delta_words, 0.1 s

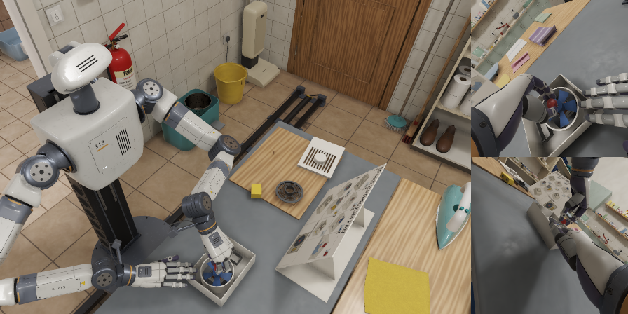R -202 1141 500, 39 92 6, 91 -39 15, 29, tips 55 104 74, 26 142 99, 4 153 102, -18 145 97, -39 122 87. L -43 1071 515, 2 100 -5, -63 5 78, 15, tips 15 -31 124, 24 -61 125, 6 -63 125, -10 -43 56, -22 -42 51. Base. Camera 1156, 1 74 68, 100 -2 0

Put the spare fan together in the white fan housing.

R down 12 near 2 tipaway 0 open 1t501500500i501501498m500500500r500499501l500502498 L right 0 close 15t501486496i499507498m500507498r500501500l501500500
